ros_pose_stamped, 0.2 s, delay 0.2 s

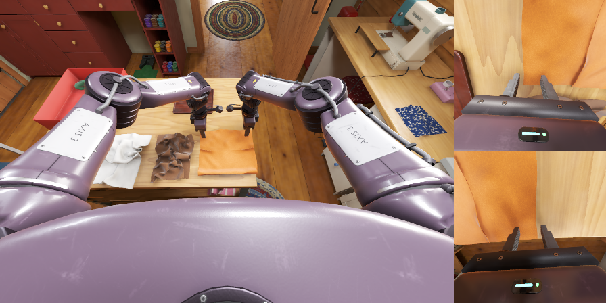R 576 -95 22, -4 0 -100, 100 3 -4, 44. L 565 118 22, -4 0 -100, -100 -4 4, 44. Base. Head 0 63. Camera 99 1 699, 46 0 -89, 0 -100 0
right_pose: {position: {x: 0.5756, y: -0.0950, z: 0.0221}, orientation: {x: -0.695, y: -0.719, z: 0.013, w: 0.016}}
right_gripper: {position: 0.0439}
left_pose: {position: {x: 0.5651, y: 0.1184, z: 0.0220}, orientation: {x: 0.722, y: -0.692, z: -0.013, w: 0.015}}
left_gripper: {position: 0.0439}
base: {forward: 0.0000, left: 0.0000, turn_left: 0.000}
head: {pan: -0.001, tilt: 1.100}

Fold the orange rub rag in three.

right_pose: {position: {x: 0.5749, y: -0.0955, z: 0.0119}, orientation: {x: -0.695, y: -0.719, z: 0.012, w: 0.015}}
left_pose: {position: {x: 0.5646, y: 0.1180, z: 0.0117}, orientation: {x: 0.722, y: -0.692, z: -0.013, w: 0.015}}
base: {forward: 0.0000, left: -0.0001, turn_left: 0.000}
head: {pan: 0.000, tilt: 1.099}
